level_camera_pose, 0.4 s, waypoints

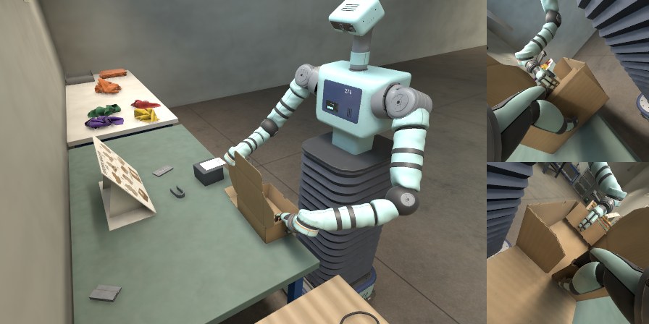R -9 771 1000, 0 100 0, 43 0 -90, 0, tips 13 36 104, 17 45 105, 3 46 105. L 128 765 801, -11 97 20, 45 23 -87, 37, tips 15 -35 103, 18 -84 105, 4 -85 105. Base. Camera 1576, -2 50 87, 100 4 0
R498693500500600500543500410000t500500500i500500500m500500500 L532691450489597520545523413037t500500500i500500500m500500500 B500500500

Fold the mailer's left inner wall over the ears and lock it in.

R498693500500600500543500410001t506525487i499481491m501491495 L532692450490598519545521413028t500519497i499513501m500515500 B501501500
